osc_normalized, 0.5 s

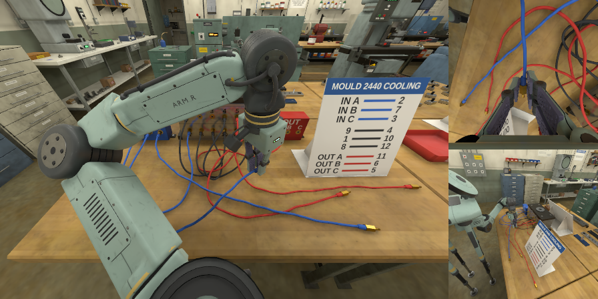R 471 -172 116, 4 -13 -99, 95 33 -1, 13. Base. Head -14 41. Camera 238 -21 405, 73 -19 -66, -25 -97 0

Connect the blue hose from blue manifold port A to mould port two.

[0.479, 0.292, 0.082, -0.002, 0.000, 0.557, 1.00, 0.000, 0.000, 0.000, 0.000, 0.000]
